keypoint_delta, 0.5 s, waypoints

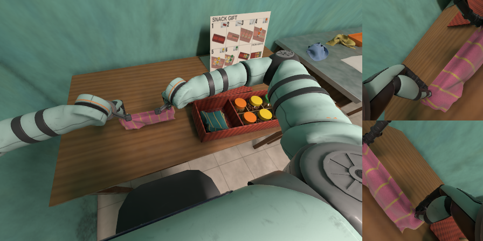R -43 447 339, 0 100 0, -40 0 92, 0, tips 11 31 104, 16 41 105, 3 41 104. L -227 446 282, 0 100 0, 17 0 -99, 0, tips 13 -32 106, 14 -43 106, 3 -41 106. Base. Head -17 52. Camera 542, 4 86 51, 100 -4 0

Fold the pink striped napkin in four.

R501505496503499496499499504t503514495i500491496m500497498 L501505496499499500499499500t501481493i502513495m501505497 B500500500
